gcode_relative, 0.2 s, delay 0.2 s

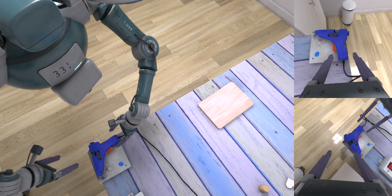R 190 -219 133, -6 44 -90, 94 33 9, 76. L 241 -24 57, -27 -50 -82, -92 38 7, 66. Camera 503 -77 865, -31 32 -90, 76 65 -3

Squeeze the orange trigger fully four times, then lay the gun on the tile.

T2 G91 G1 X3.3 Y7.2 Z24.8 A0.0 B0.0 C0.0 S79.8
